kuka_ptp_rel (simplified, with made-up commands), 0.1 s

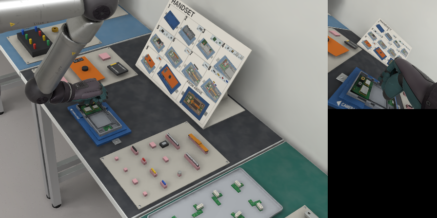R joints 18 87 15 120 -8 -87 -20, 462 26 65, 46 -1 -89, 89 -1 46, 0, tips 21 44 80, 17 47 124, 6 44 74, -10 40 66, -22 39 60. Torso joints 865. Base. Camera -64 -952 979, 48 59 -64, 81 -58 7

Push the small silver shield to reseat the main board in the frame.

PTP_REL {A1 -0.64, A2 0.93, A3 0.53, A4 -0.53, A5 0.62, A6 -0.49, A7 -0.37}
